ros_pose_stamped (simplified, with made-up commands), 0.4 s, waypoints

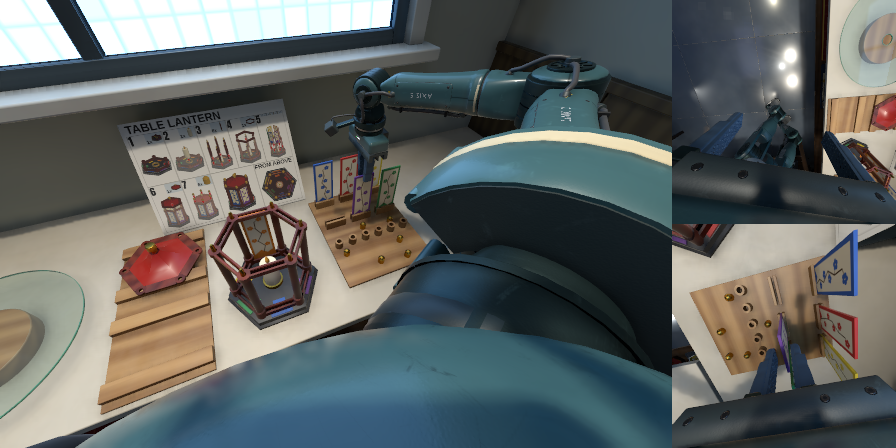R 391 -529 951, 0 -1 -100, 89 -45 0, 20. L 299 332 1200, -1 0 -100, 70 -71 0, 110. Base. Head -49 48. Camera 81 -60 1372, 44 -51 -74, -76 -66 0
right_pose: {position: {x: 0.3908, y: -0.5286, z: 0.9515}, orientation: {x: 0.853, y: 0.522, z: -0.002, w: 0.003}}
right_gripper: {position: 0.0198}
left_pose: {position: {x: 0.2994, y: 0.3319, z: 1.1997}, orientation: {x: 0.925, y: 0.379, z: -0.004, w: 0.000}}
left_gripper: {position: 0.1100}
base: {forward: 0.0000, left: 0.0000, turn_left: 0.000}
head: {pan: -0.856, tilt: 0.832}

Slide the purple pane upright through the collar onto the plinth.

right_pose: {position: {x: 0.3908, y: -0.5285, z: 0.9514}, orientation: {x: 0.853, y: 0.522, z: -0.003, w: 0.003}}
right_gripper: {position: 0.0000}
base: {forward: -0.0001, left: 0.0001, turn_left: 0.000}
head: {pan: -0.855, tilt: 0.832}
